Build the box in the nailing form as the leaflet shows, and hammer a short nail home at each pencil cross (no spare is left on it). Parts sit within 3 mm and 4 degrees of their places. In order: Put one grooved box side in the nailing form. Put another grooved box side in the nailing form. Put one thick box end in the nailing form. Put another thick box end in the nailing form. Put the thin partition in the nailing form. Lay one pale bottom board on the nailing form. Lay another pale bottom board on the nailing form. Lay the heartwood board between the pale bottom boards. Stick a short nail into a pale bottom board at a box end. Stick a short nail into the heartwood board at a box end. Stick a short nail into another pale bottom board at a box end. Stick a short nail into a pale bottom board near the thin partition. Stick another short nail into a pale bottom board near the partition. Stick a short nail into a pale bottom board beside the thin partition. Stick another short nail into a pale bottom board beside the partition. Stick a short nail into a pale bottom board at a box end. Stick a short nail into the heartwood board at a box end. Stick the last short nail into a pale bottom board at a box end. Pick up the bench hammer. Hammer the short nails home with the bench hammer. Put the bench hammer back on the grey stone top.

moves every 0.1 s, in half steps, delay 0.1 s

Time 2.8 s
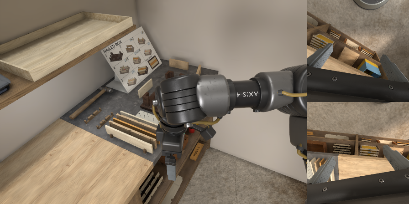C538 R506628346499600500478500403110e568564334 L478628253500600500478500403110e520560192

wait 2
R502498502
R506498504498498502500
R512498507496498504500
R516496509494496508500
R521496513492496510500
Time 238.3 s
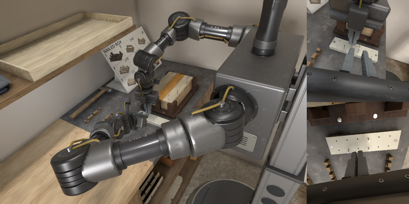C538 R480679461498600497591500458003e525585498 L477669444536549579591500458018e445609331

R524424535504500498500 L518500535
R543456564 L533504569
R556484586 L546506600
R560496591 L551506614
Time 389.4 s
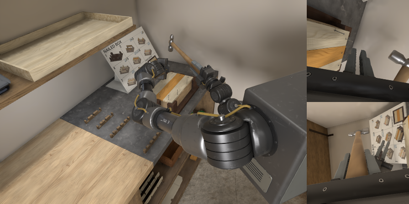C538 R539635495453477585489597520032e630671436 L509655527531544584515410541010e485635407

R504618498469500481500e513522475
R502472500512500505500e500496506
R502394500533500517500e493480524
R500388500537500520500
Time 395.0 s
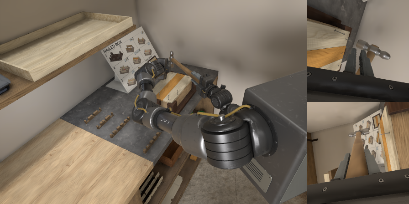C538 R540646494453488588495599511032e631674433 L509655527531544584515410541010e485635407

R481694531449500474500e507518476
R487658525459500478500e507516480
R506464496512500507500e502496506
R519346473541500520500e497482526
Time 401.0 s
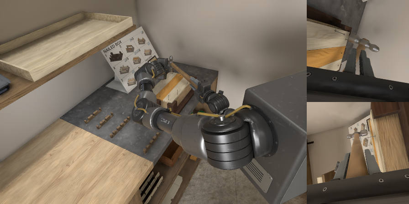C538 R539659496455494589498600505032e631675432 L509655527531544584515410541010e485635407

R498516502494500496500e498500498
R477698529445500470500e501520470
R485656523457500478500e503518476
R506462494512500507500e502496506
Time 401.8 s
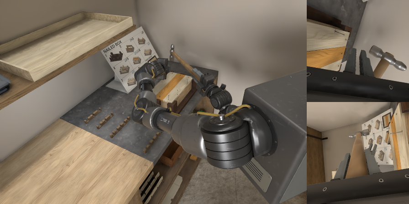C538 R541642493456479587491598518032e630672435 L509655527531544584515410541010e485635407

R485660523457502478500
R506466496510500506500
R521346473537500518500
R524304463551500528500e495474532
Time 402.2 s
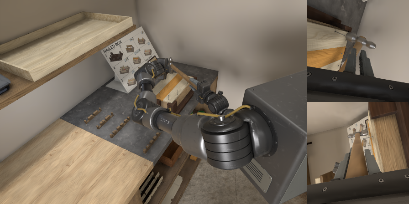C538 R538660496455497589499600503032e630674432 L509655527531544584515410541010e485635407

R519360469545502522500
R509436488523500511500
R500492500
R500496502
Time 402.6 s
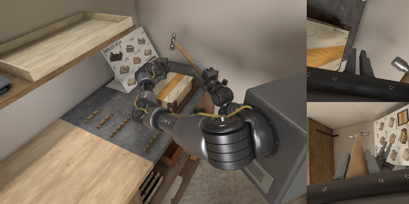C538 R542634491457472586487596525032e630671436 L509654526531544584515410541010e485635407

hold
R504492494
R506496494504500502500
R496580510480500491500
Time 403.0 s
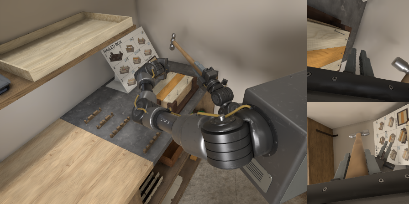C538 R542634491457472586487596525032e630671436 L509655527531544584515410541010e485635407

R478724535439500471500e506528462
R477730533441502469500e504526464
R498564506488502493500e502506492
R515404479527500511500e501490516
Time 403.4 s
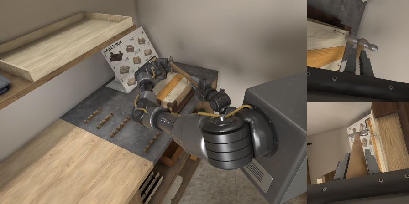C538 R539662496455499589498600501033e631674431 L509655526531544584515410541010e485635407

R521322473541500522500e497478532
R508412490519500511500e495488516
R485628519461500480500e499512482
R479702527447500470500e503522470
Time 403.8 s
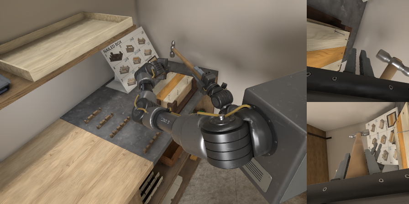C538 R542642493456479588490598518032e630672435 L509655527531544584515410541010e485635407

R496562508488500493500e504508490
R515400483527500513500e503490516
R521318471543500522500e496476534
R509412486521500511500e495486516
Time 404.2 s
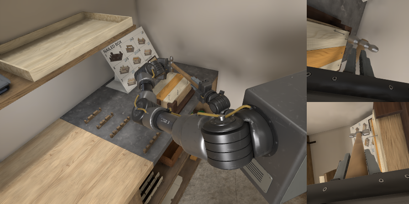C538 R540657494455492589496600507033e631674432 L509655527531544584515410541010e485635407

R483628517463500482500e499512480
R479700529445500472500e503522470
R496562508486500493500
R515398483529500513500
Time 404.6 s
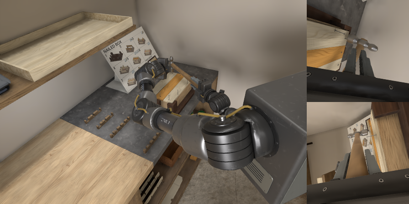C538 R539663495455500590499600499036e630674432 L509654526531544584515410541010e485635407

R521316471545500522500
R509406488521500511500e495484518
R485626517463500482500e499508486
R479700527445500470500
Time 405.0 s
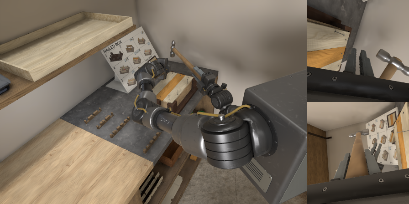C538 R541642492456479587490598519032e630672435 L509655527531544584515410541010e485635407

R496564508484500491500
R513396483527500511500
R521318473543500522500e496476534
R509408488519500511500e495484520
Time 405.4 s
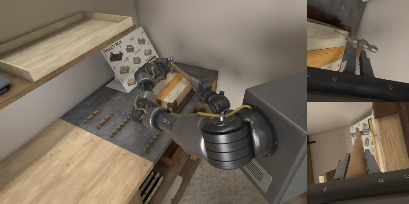C538 R540657494455492589497600507032e631674432 L509655527531544584515410541010e485635407

R485626517463500482500e499510484
R479700527445500472500e503522470
R496562510486500493500e502508490
R513398483527500511500e503488518
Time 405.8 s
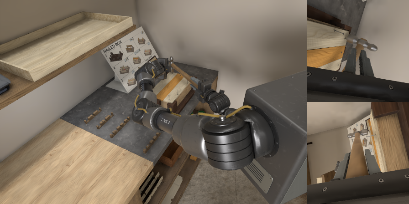C538 R539663495455499590499600501035e630674432 L509654526531544584515410541010e485635407

R521316473543500522500
R511394483523500513500e494498502
R489598513469500485500
R477716529441500469500
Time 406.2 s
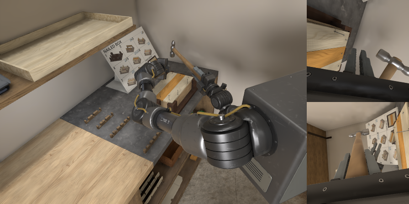C538 R541642492456478587490598519032e630672435 L509655527531544584515410541010e485635407

R493598514475500487500
R511430487520500509500
R521326469541500522500e501478532
R522308463547500526500
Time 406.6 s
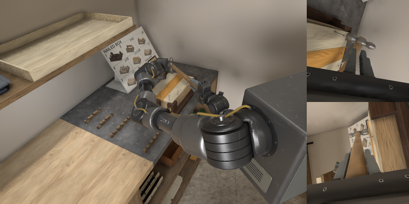C538 R539663496455496589498600503032e631676430 L509655527531544584515410541010e485635407

R515372473533500517500
R506448490514500507500
hold
hold
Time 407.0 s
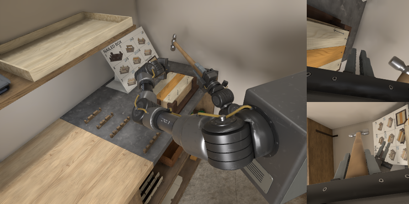C538 R542636490457473586488596524032e630673434 L509654526531544584515410541010e485635407

R506478492512498505500
R508492492508496502500
R491622516471496483500e517518483
R478744539434500467500e510528464
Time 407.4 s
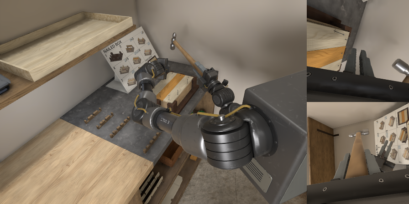C538 R542634490457471585486596526032e631672435 L509655527531544584515410541010e485635407

R487666525457502478500
R506462492514502507500
R521342471543500520500
R519326471549500526500e493478532
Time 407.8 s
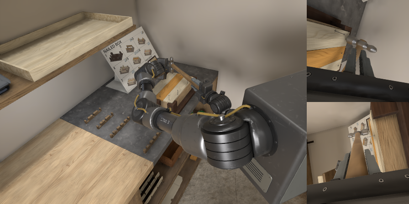C538 R540659494454495589498600505032e633676431 L509655527531544584515410541010e485635407

R498514502502500502500e502500502
R477696531447500472500e503518474
R485656525457500478500e505518476
R506464494510500506500e502496506
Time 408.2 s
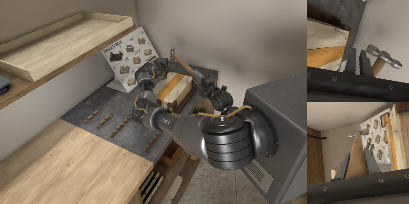C538 R540656493454493588497600506032e632675431 L509654526531544584515410541010e485635407

R521344471543500520500e499482526
R519326471549500526500e493478528
R498514502502500502500e500502496
R477696531447500472500e503520470
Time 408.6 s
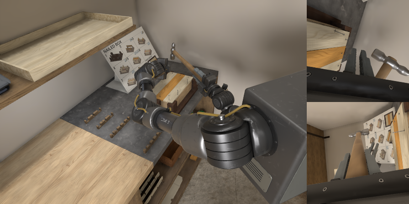C538 R542641491455476586489597521032e632673434 L509655527531544584515410541010e485635407

R485660525457500478500e505518476
R506468494510500506500e500498506
R521340471543500522500e499484526
R519324471549500526500e493478528
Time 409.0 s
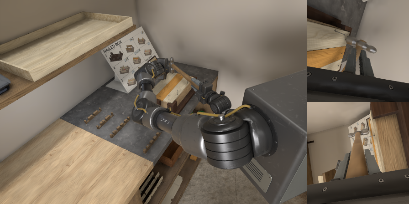C538 R540659494454495589498600504032e633675431 L509655527531544584515410541010e485635407

R498514502500500500500e500500498
R477696531447500472500e503520472
R485658525457500478500
R506462496510500506500
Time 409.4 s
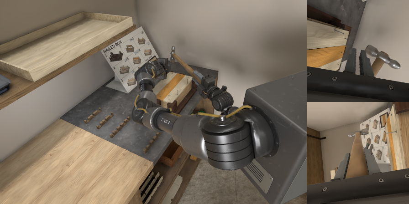C538 R540657493454493588497600506032e632675432 L509654526531544584515410541010e485635407

R521342473543500520500
R519328471549500526500e493476530
R498518500500500502500e500500498
R477696531447500472500e501518472
